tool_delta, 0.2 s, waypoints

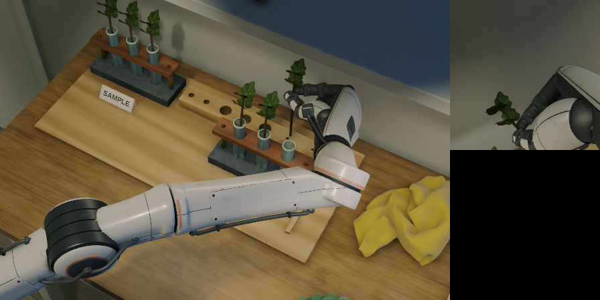R 139 1002 855, -54 46 70, 79 0 61, 0, tips 21 56 177, 23 77 179, 9 63 92, -14 59 82, -31 58 74. Camera 1194, 0 81 58, 100 0 0

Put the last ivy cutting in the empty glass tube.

R512503478500501500500t500507498i501492498m500500500r500500500l501500501
